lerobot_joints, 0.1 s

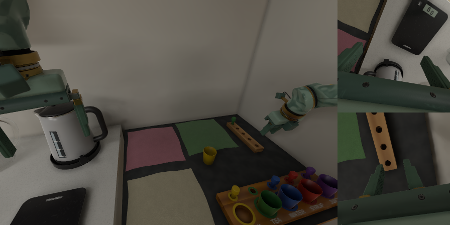R joints 19 116 -41 93 -76 47 -12, 393 -649 985, 35 -11 -93, -28 -96 1, 37. L joints 134 19 -98 89 -96 116 -150, 453 57 1183, 0 0 -100, 0 100 0, 110. Torso joints 301. Base. Head -28 30. Camera 161 -43 1362, 76 -41 -50, -47 -88 0
{"right_j1.pos": 19.0, "right_j2.pos": 115.8, "right_j3.pos": -40.9, "right_j4.pos": 92.9, "right_j5.pos": -75.6, "right_j6.pos": 47.2, "right_j7.pos": -11.7, "right_grip.pos": 33, "left_j1.pos": 134.0, "left_j2.pos": 18.8, "left_j3.pos": -98.3, "left_j4.pos": 88.6, "left_j5.pos": -95.6, "left_j6.pos": 116.0, "left_j7.pos": -149.9, "left_grip.pos": 100, "t1.pos": 301.3, "forward.pos": 0.0, "left.pos": 0.0, "turn_left.pos": 0.0, "pan.pos": -28.0, "tilt.pos": 30.0}

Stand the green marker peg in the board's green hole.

{"right_j1.pos": 9.2, "right_j2.pos": 111.4, "right_j3.pos": -27.5, "right_j4.pos": 86.8, "right_j5.pos": -80.4, "right_j6.pos": 50.5, "right_j7.pos": -9.7, "right_grip.pos": 36, "left_j1.pos": 133.9, "left_j2.pos": 18.8, "left_j3.pos": -98.3, "left_j4.pos": 88.6, "left_j5.pos": -95.6, "left_j6.pos": 116.0, "left_j7.pos": -149.9, "left_grip.pos": 100, "t1.pos": 301.3, "forward.pos": 0.0, "left.pos": 0.0, "turn_left.pos": 0.0, "pan.pos": -28.0, "tilt.pos": 30.0}
